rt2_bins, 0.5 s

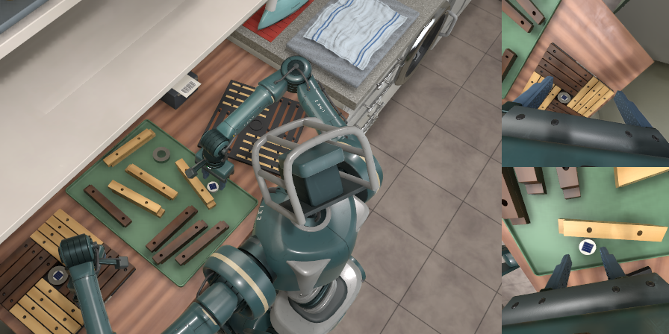R 374 -39 910, 0 0 -100, 99 11 0, 52. L 321 432 1058, 0 0 -100, -53 85 0, 110. Base. Camera -206 563 2399, 31 -41 -86, -73 -68 6

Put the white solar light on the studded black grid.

0 130 128 122 128 128 124 135 128 128 128 128 128 128 0 128 128 128
